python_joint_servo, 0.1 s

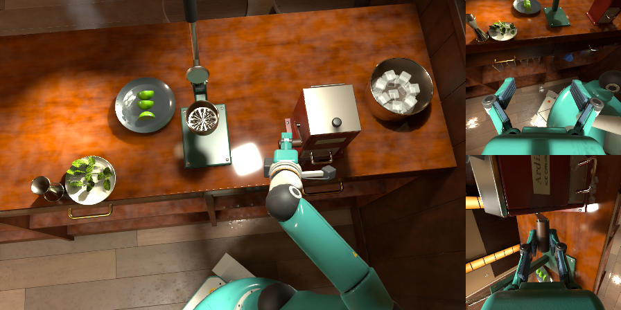R joints 9 -29 116 -61 63 141, 290 -494 1158, 35 -65 -67, -48 48 -73, 21. L joints -27 -21 120 21 49 134, 321 55 1172, 37 -73 -58, -87 -49 7, 96. Torso joints 463. Camera 206 -161 2132, 16 -23 -96, -78 -63 2
right.servo_j([0.157, -0.510, 2.023, -1.065, 1.096, 2.466])
right.gripper.move(0.021)
left.servo_j([-0.463, -0.373, 2.102, 0.363, 0.851, 2.345])
left.gripper.move(0.096)
torso.move(0.463)

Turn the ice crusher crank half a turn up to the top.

right.servo_j([0.172, -0.438, 1.915, -1.077, 1.109, 2.437])
right.gripper.move(0.018)
left.servo_j([-0.463, -0.372, 2.101, 0.363, 0.851, 2.345])
